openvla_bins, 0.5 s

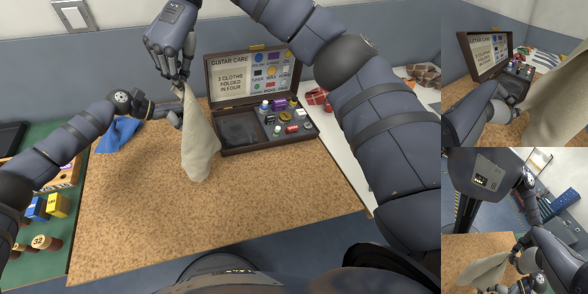R -81 -130 397, -4 64 77, -50 65 -57, 0, tips 14 41 123, 17 52 124, 7 45 63, -10 43 56, -22 42 51. L -88 -47 621, 60 75 27, -61 65 -45, 0, tips 16 -41 125, 17 -53 126, 6 -45 63, -10 -42 56, -22 -42 51. Base. Head -8 55. Camera 627, 0 -57 -82

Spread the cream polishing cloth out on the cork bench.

129 130 137 125 161 182 0 128 128 128 128 128 128 128 128 128 128 128 128 128 128 128 95 115 124 141 108 125 0 128 128 128 128 128 128 128 128 128 127 128 127 128 128 128 128 128 128 128 128
